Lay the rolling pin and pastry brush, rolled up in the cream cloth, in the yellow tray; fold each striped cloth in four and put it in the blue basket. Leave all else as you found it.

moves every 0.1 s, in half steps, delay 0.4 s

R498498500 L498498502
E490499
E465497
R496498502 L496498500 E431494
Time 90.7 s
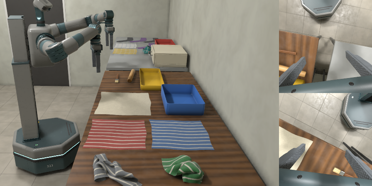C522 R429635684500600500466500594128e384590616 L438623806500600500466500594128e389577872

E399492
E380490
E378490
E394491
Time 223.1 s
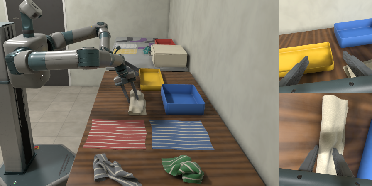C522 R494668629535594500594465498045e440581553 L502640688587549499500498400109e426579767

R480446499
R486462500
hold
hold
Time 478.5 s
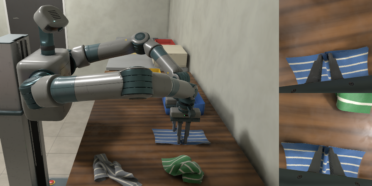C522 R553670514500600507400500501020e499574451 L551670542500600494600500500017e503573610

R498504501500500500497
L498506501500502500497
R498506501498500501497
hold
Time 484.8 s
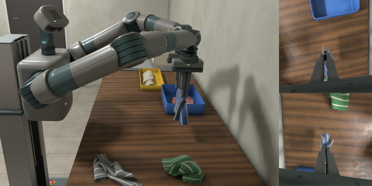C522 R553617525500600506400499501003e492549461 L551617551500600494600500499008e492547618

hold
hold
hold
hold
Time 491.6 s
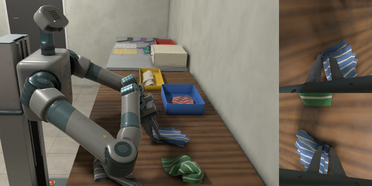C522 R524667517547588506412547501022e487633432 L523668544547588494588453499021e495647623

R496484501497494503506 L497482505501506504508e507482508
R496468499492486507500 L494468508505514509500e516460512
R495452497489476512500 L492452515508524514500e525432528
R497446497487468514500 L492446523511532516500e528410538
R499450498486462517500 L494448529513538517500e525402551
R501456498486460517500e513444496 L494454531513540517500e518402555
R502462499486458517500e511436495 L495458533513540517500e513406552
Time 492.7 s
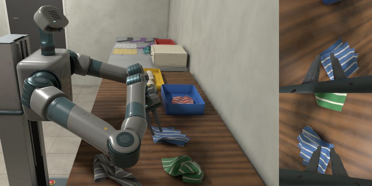C522 R524657516535593507410535474028e490620432 L522658548534594492589465472029e501626633

R514480506489458512500 L498470536511542509500e492426544
R520488513490458509500 L498476536508544506500e489448541
R525492516490458507500 L498478536507544504500e488466537
R528496519491458505500 L498482536506546505500
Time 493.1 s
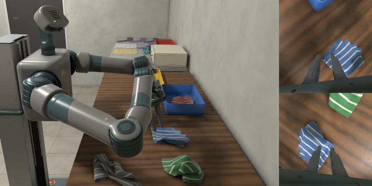C522 R525651516525597507417525451028e492609432 L522652554524597491583475449029e501611641

R530494518491456505500 L498480536505546503500
R528498519491456505500 L497482538505546503500
R528500519492456507500e518476534 L496482537505544503500
R530498518491458505500e518466532 L499482538507544502500e490498517
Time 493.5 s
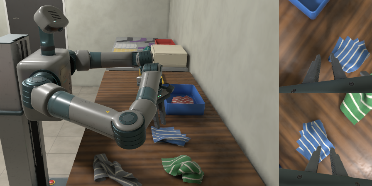C522 R529650517517598506430517431028e495606436 L522648559518598492568481429029e499603647

R530498518491458505500e516466535 L498484536507544502500e489488526
R530496518491458505500e519478536 L498482536507546502500e486474531
R528498519491458505500 L498482536505546503500e482462537
R527500521491460505500 L498484536504546501500e482468532
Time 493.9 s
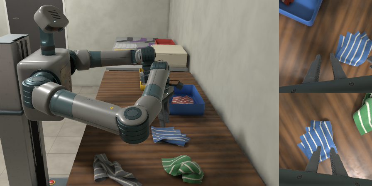C522 R534650520512599505449511415028e497603441 L522645566514599490548485414029e497602653

R527502521493464504500 L498486536504546501500
R524506524495472504500 L497488534504546499500
R522508525497480503500 L497490532504546499500
R518512526499486502500 L498492530503544497500
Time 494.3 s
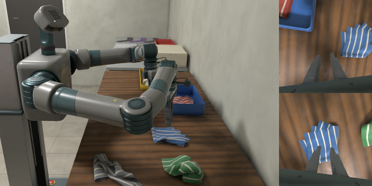C522 R539650523508600502471504404028e500600447 L522643571510599490524488404029e495597658

R517514528499490502500 L498494528501544498500
R517516528501492502500 L498496528501546498500
R515516531501492502500 L498496528501546498500
R515516529501492502500 L497496526501546496500
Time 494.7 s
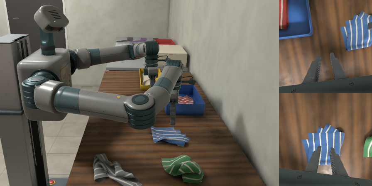C522 R544651527505600500486501401028e503600453 L522641577508599490498490400029e492596662

R515516529501492502500 L497496526501546496500
R515518529501492502500 L497496526501546496500
R515518529501494502500 L498496528501546498500
R515518529501494502500 L498496528501544498500
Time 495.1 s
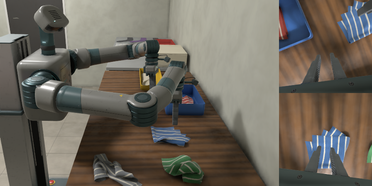C522 R547654532503600500491501400028e504601459 L522640582507599489472491404029e490597666

R515516529501494502500 L499496525501544498500
R514514525500494500500 L498496521501538496500
R510510520500494500500 L497496518499532498500
L497498511499520498500
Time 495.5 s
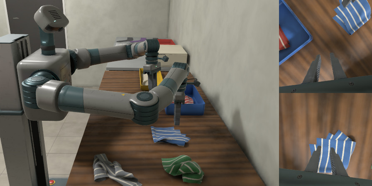C522 R550657537501600501496501400028e506602465 L522640586506599488448493415029e487598670

R502500506500498500500
hold
R499498498
hold
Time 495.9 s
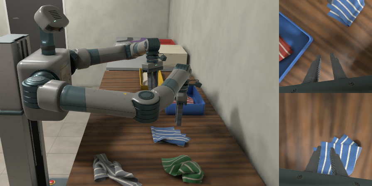C522 R552659541500600500499500400028e507603469 L522640590505599487431494428029e485599673

hold
hold
hold
R499498496 L499496496
L498496494
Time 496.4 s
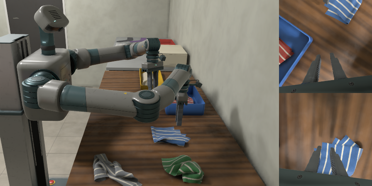C522 R552660542500600500499500400028e507603470 L522640591505599486429494430029e485599673

hold
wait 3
R499504498500500500495
R499512498
R501524496
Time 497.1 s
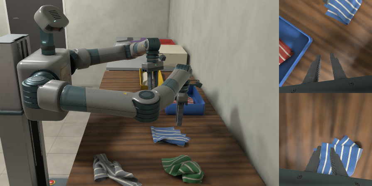C522 R552660541500600500499500400028e507603470 L522640590505599486429494430029e485599672

R501532496
R503538495
R501538496
R501532496
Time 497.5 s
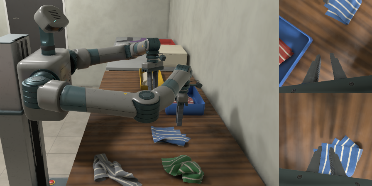C522 R553661541500600500499500400023e507604470 L522640590505599486429494430029e485599672

R501524496
R499516498500500500500
hold
R498502499
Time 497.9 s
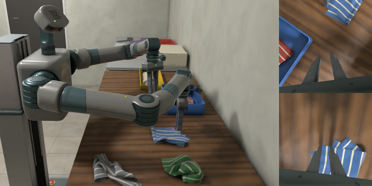C522 R553668541500600500499500400023e507608469 L522640590505599486429494430029e485599672

hold
hold
hold
R498500499
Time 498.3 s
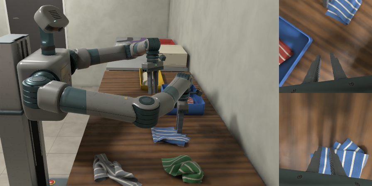C522 R553670540500600500499500400023e507609469 L522640590505599486429494430029e485599672

R498504499
R498506499
R498506499
R498508499
R498506499
hold
R498504499
hold
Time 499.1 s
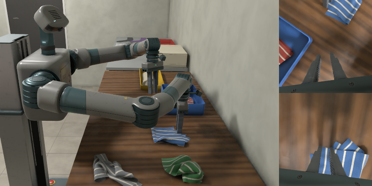C522 R553670540500600500499500400023e507609469 L522640590505599486429494430029e485599672

hold
hold
R498504499500500500497
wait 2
R498504501502500499497
hold
R498502501502500499497
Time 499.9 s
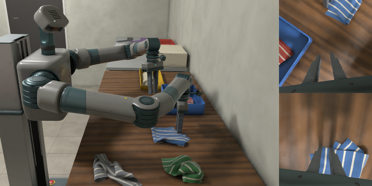C522 R553670540500600499499499400020e507609470 L522640590505599486429494430029e485599672

hold
R498504501500500500497
hold
R498504501502500499497
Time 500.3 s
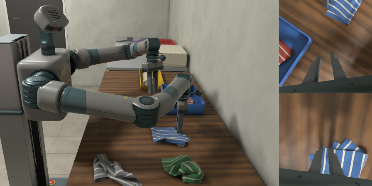C522 R553670540500600500499500400015e507609470 L522640590505599486429494430029e485599672

R498502501
R498502499502500499497
R498504499
R498504499500500500497
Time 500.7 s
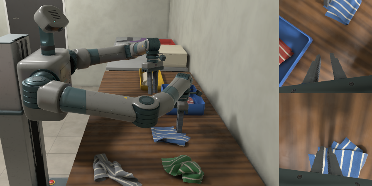C522 R554670540500600499499499400008e507609470 L522640590505599486429494430029e485599672

hold
hold
hold
hold
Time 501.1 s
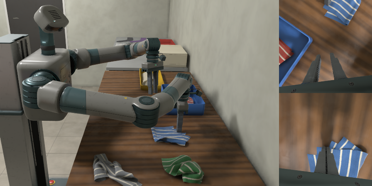C522 R554670540500600500499500400000e507609469 L522640590505599486429494430029e485599672

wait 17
R498500501500500500524
hold
R497498503
R497494505498502501500
R496490507
R496490509
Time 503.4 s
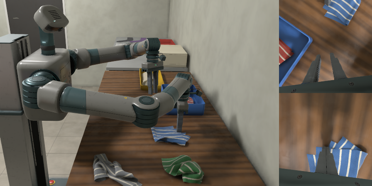C522 R554670540500600499500499400024e507609470 L522640590505599486429494430029e485599672

R496492509
R496496509
R498500507
R497502505
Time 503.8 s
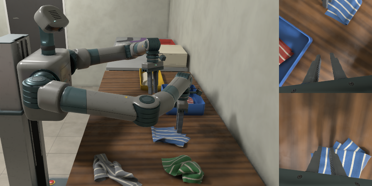C522 R553669541500600498499498400024e507608471 L522640590505599486429494430029e485599672

hold
R498502501
hold
hold
